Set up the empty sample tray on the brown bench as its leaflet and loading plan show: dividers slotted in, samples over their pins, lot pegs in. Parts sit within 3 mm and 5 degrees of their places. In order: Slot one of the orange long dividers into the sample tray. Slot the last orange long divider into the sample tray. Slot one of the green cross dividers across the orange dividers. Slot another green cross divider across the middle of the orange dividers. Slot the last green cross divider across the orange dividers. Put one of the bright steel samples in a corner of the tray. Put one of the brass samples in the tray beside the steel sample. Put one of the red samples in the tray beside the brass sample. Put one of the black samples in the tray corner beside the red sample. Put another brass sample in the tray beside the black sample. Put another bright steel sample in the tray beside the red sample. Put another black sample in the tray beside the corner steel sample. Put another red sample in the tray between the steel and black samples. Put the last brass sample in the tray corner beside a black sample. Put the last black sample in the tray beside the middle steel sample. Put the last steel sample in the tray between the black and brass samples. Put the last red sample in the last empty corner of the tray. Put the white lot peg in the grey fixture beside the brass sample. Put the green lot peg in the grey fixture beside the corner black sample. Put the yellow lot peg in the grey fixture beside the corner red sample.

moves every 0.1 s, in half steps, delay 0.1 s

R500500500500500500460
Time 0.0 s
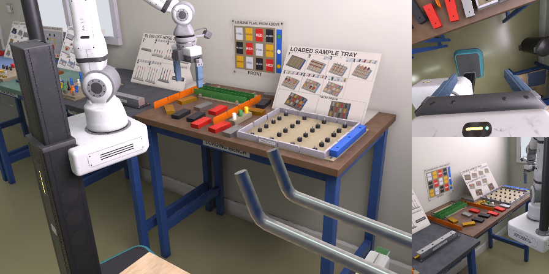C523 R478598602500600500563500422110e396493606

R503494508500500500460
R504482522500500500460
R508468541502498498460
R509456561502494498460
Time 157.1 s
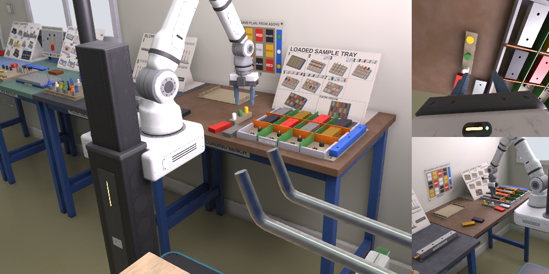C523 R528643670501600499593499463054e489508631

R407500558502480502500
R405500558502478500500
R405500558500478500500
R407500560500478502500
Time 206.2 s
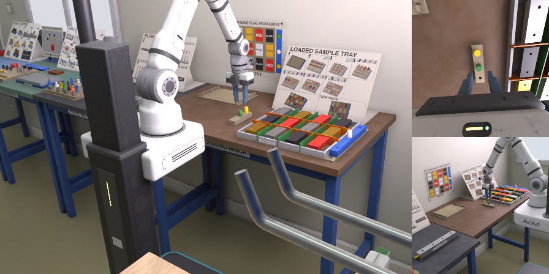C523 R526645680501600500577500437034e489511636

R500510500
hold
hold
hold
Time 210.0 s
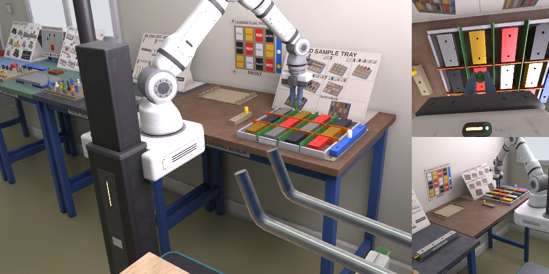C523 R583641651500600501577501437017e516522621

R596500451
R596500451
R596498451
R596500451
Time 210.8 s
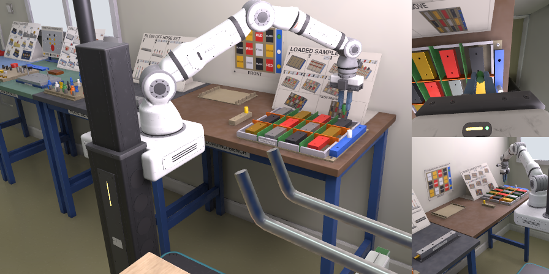C523 R622642630500600501578501437017e539548611

R548528476
R527528488
R512522495
R502514498
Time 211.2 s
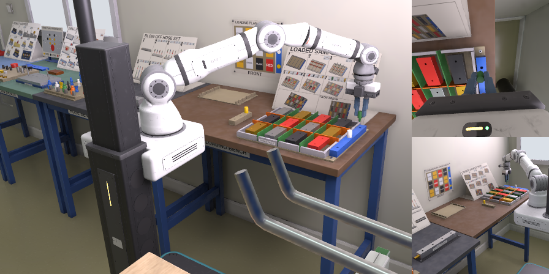C523 R635647623500600501578501437017e546564609

R500508500
R500502500
hold
hold
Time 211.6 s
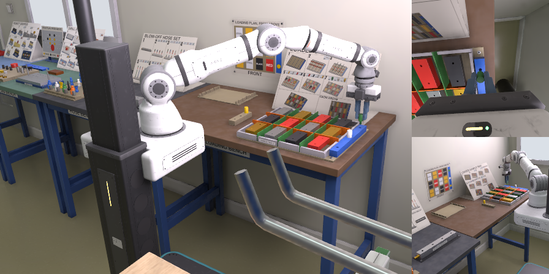C523 R636650623500600501578500437017e547565609

R500508500
R500518500500500498500
R500522500
R500520500
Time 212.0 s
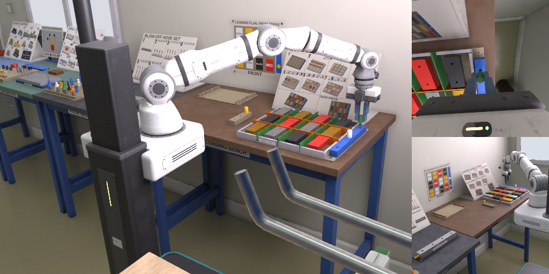C523 R636651623500600501578500437017e547566609

R500522500
R500520500
R500512500
R500506500
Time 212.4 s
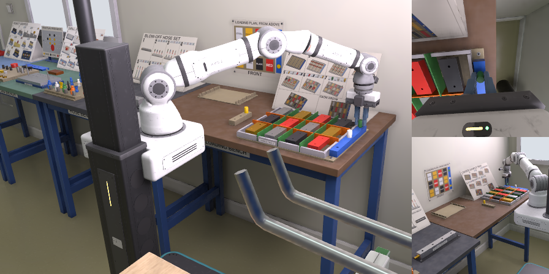C523 R636656623501600500578500437017e547568609

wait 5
R500502500
hold
hold
R500502500500500500517
hold
hold
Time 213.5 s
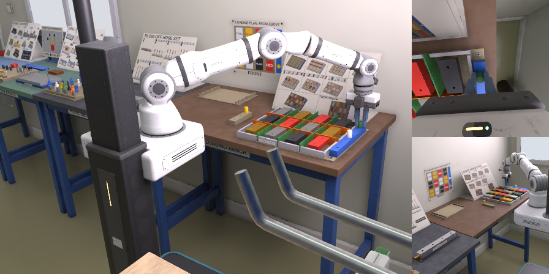C523 R636657623501600500578500437017e547568609

hold
hold
hold
R500490500
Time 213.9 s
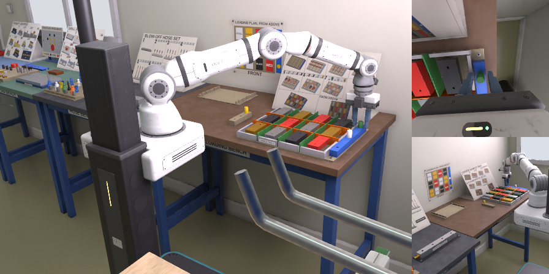C523 R636657623501600500578500437034e547569609

R500472500
R490452505
R473438516
R448440531
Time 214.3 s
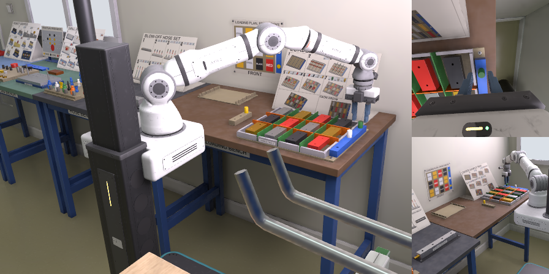C523 R634650624501600501578500437034e546565609

R428456544
R414476554
R411490556
R411496556
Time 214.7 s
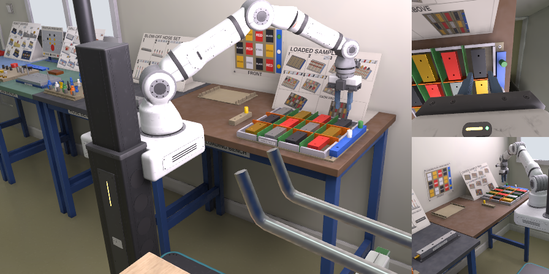C523 R619642634501600500577499437034e537545613

R411498556500500502500
R409500556
R408500554
R410500554
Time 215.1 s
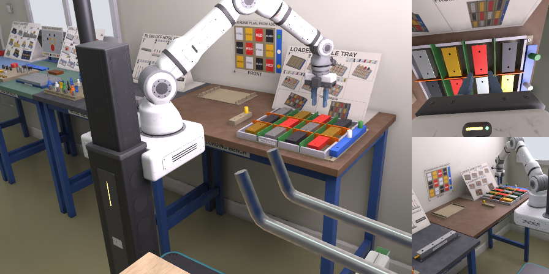C523 R599642647501600500577499437034e526532619

R411500556
R411500556
R411500556
R411500556
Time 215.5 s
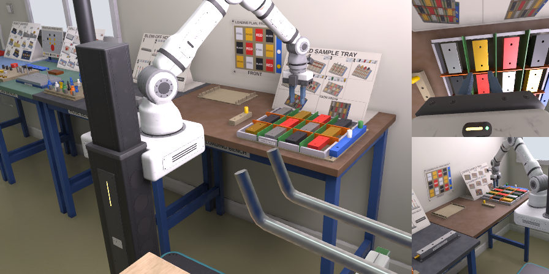C523 R580642659501600500577499437034e516524625

R411500556
R410500554
R410498554
R411500556
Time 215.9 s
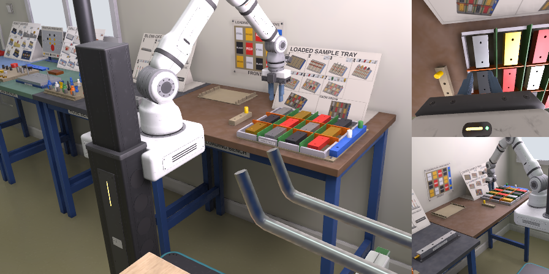C523 R563642670501600500577499437034e506518631

R411500556
R414504554500500502500
R422506549
R435512540
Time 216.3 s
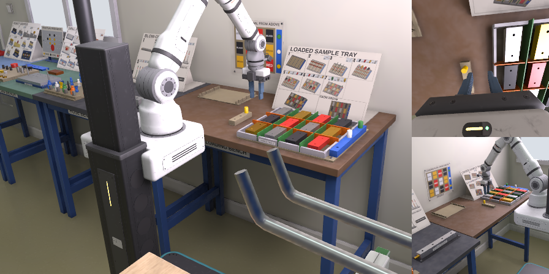C523 R542642683501600500577499437034e497515637

R452516530
R472518519
R489518507
R498512500
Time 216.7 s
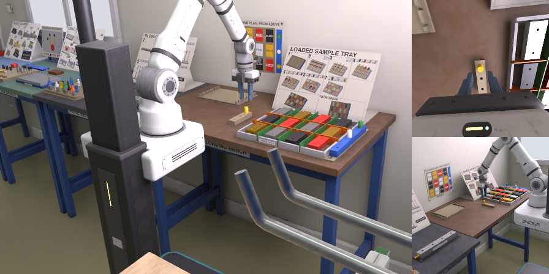C523 R533646689500600500577500436034e493516641

R500506500
R500502500
hold
hold
R502514500
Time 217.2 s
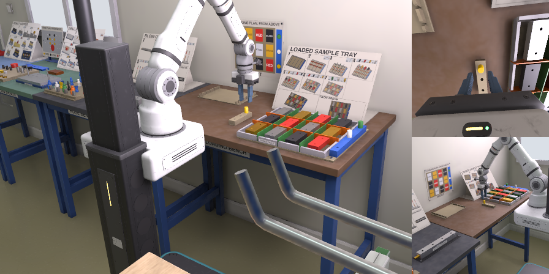C523 R533647689500600500577500437034e493517642

R502530500
R502542500
R500542500
R500534500
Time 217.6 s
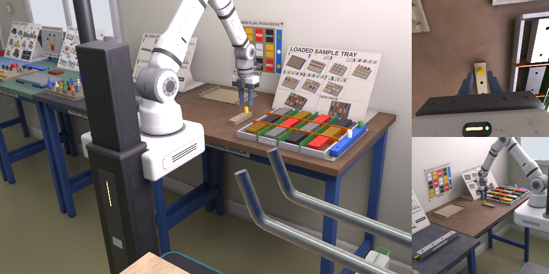C523 R534653689500600500577500437034e496520645

R500524500
R500514500
R500506500
hold
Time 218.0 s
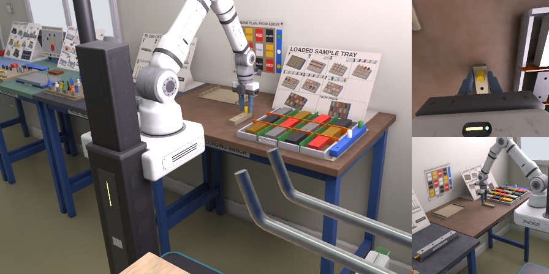C523 R533659689500600500577500437034e498523647

hold
hold
R500500498500500500466
hold
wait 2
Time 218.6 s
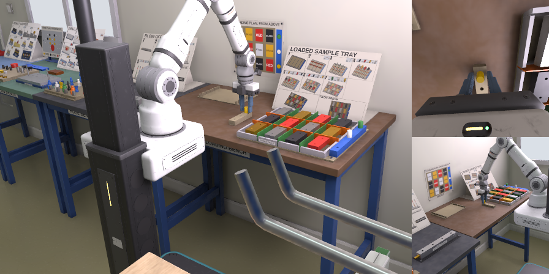C523 R534659689500600500577500437026e498523647

hold
hold
R498488500
R498470500
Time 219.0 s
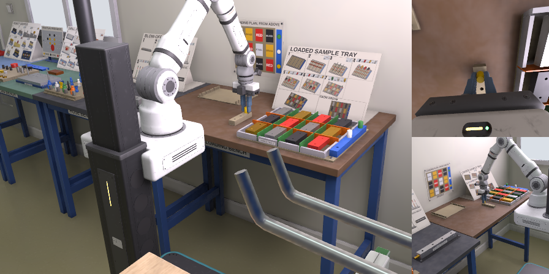C523 R534659689500600500577500437017e498523647

R505450490
R518432472
R534434449
R548450428
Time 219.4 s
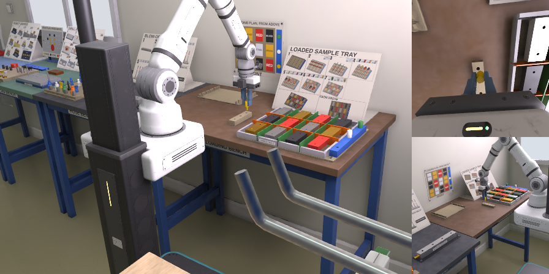C523 R535649686500600500577500437017e495517642

R557472415
R560488410
R560496408
R560498408
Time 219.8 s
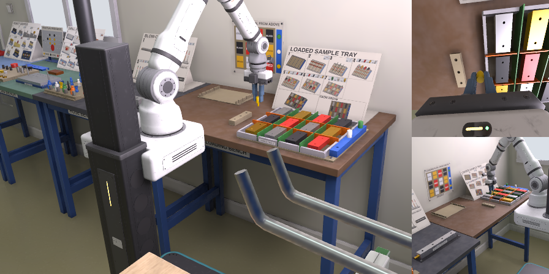C523 R546642669500600501577500437017e498512630

R560500408
R560500408
R562500408
R562500408
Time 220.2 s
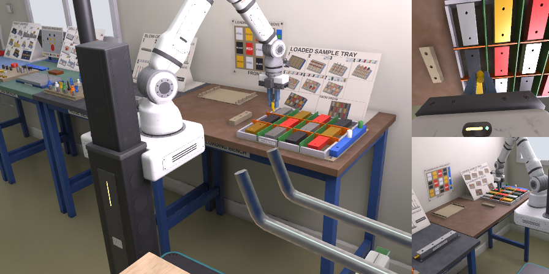C523 R559642649500600501577501437017e504512620

R562500408
R560500408
R560498410
R560498410
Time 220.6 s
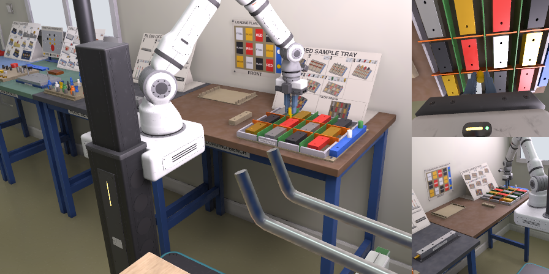C523 R573642629500600501577501437017e511514610

R562500408
R562500408
R562500408
R560502408
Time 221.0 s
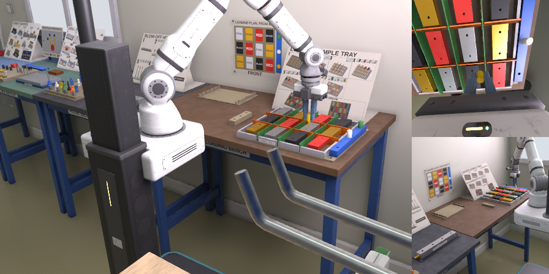C523 R584642612500600501577501437017e518518601

R559506413
R555512417
R546518432
R532526453
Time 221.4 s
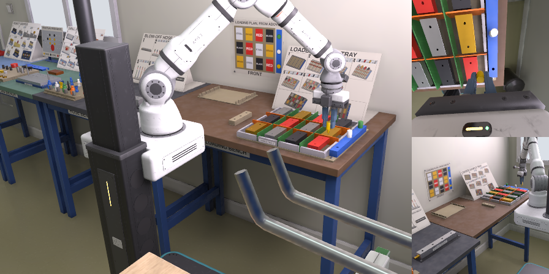C523 R598643590500600501577501437017e525525591

R518528474
R507524489
R502516498
R500510500
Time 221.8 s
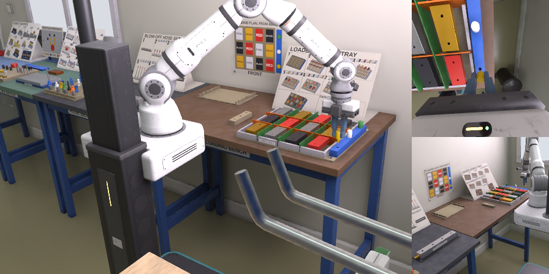C523 R603649583500600500577500437017e530531588

hold
hold
hold
R498508502
R496518502
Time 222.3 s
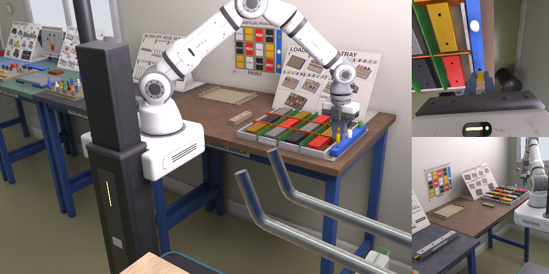C523 R603650583500600500577500437017e530531588

R498522502
R500520500
R500520500
R500520500
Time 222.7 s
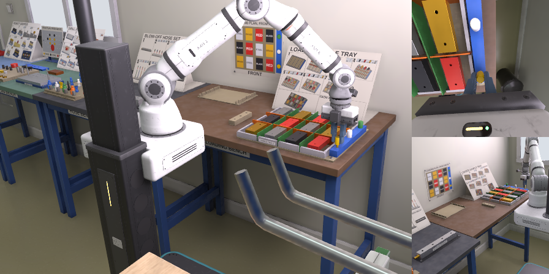C523 R603654583500600500577500437017e532533588

R500512500
R500504500
R500504500
hold
